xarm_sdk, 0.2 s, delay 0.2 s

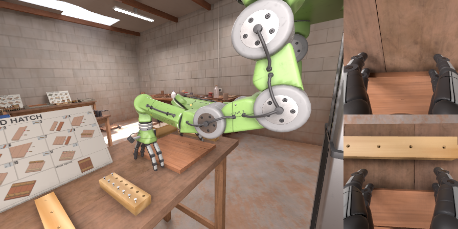R 505 -124 30, 4 -48 -88, -100 -5 -2, 126, tips 18 -74 147, 18 74 147, -18 76 145, -18 -70 149. L 509 227 18, 1 2 -100, 100 -6 1, 126, tips 19 74 147, 18 -74 146, -18 -76 146, -18 71 147. Base. Camera -12 627 364, 65 -73 -21, -75 -66 -6
right.set_servo_cartesian([504.9, -123.7, 29.6, -178.4, -28.5, -87.9])
right.set_gripper_position(850)
right.move_thumb(18.5, -74.2, 146.5)
right.move_index(18.4, 74.2, 146.8)
right.move_middle(-18.4, 76.4, 145.3)
right.move_ring(-18.4, -69.8, 148.6)
left.set_servo_cartesian([508.5, 226.7, 18.4, 179.3, -1.3, 86.6])
left.set_gripper_position(850)
left.move_thumb(18.9, 73.8, 146.9)
left.move_index(18.4, -74.4, 146.2)
left.move_middle(-18.4, -75.6, 146.2)
left.move_ring(-18.4, 71.4, 147.4)
base.move(0.0, 0.0, 0.0)

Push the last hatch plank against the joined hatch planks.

right.set_servo_cartesian([497.5, -108.6, 28.2, -180.0, -27.1, -97.7])
right.move_thumb(18.5, -74.5, 146.8)
right.move_index(18.4, 73.6, 147.0)
right.move_middle(-18.4, 74.8, 145.8)
right.move_ring(-18.4, -75.8, 145.6)
left.set_servo_cartesian([500.6, 212.8, 16.7, 179.8, 0.1, 97.0])
left.set_gripper_position(848)
left.move_thumb(18.9, 73.9, 147.0)
left.move_index(18.4, -74.3, 146.3)
left.move_middle(-18.4, -74.1, 146.1)
left.move_ring(-18.4, 75.9, 145.4)
base.move(-0.1, 0.0, 0.0)
